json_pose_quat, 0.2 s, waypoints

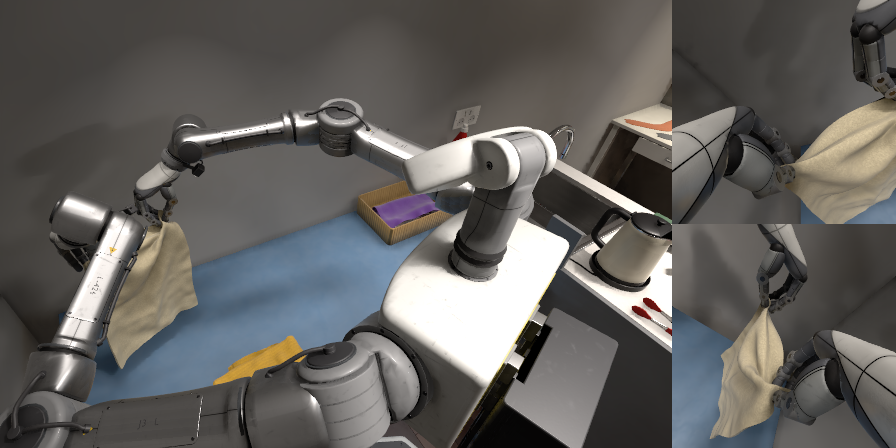R 767 127 414, 0 -1 -100, 41 91 -1, 1, tips 18 46 131, 26 63 135, 7 62 134, -11 59 131. L 741 312 416, 4 -1 -100, -99 -10 -4, 0, tips 18 -47 132, 24 -64 136, 7 -63 135, -11 -57 132. Base. Camera -31 447 1081, 46 -60 -66, -76 -65 5
{"right": {"position": [0.767, 0.127, 0.414], "rotation": [0.001, -0.209, -0.978, 0.003], "gripper": 0.001, "thumb": [0.018, 0.046, 0.131], "index": [0.026, 0.063, 0.135], "middle": [0.007, 0.062, 0.134], "ring": [-0.011, 0.059, 0.131]}, "left": {"position": [0.741, 0.312, 0.416], "rotation": [0.010, -0.741, 0.671, -0.017], "gripper": 0.000, "thumb": [0.018, -0.047, 0.132], "index": [0.024, -0.064, 0.136], "middle": [0.007, -0.063, 0.135], "ring": [-0.011, -0.057, 0.132]}, "base": [0.000, 0.000, 0.000]}

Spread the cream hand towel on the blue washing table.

{"right": {"position": [0.768, 0.120, 0.414], "rotation": [0.002, -0.210, -0.978, -0.001], "gripper": 0.000, "thumb": [0.019, 0.063, 0.124], "index": [0.023, 0.049, 0.129], "middle": [0.006, 0.056, 0.132]}, "left": {"position": [0.741, 0.304, 0.418], "rotation": [0.013, -0.741, 0.671, -0.014], "thumb": [0.019, -0.065, 0.124], "index": [0.022, -0.046, 0.129], "middle": [0.006, -0.056, 0.132]}, "base": [-0.002, -0.037, -0.058]}
